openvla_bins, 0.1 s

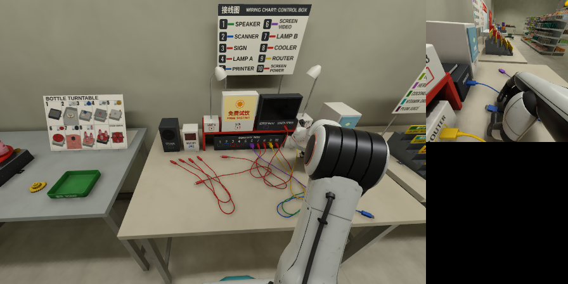R 535 87 895, 12 39 91, 97 14 -19, 15, tips 24 41 154, 24 93 157, 9 62 105, -14 57 94, -30 55 84. Base. Head -3 37. Camera 622, 0 -80 -60

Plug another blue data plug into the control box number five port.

129 128 129 129 128 128 27 128 128 128 128 128 128 128 128 128 128 128 128 128 128 128 128 128 128 128 128
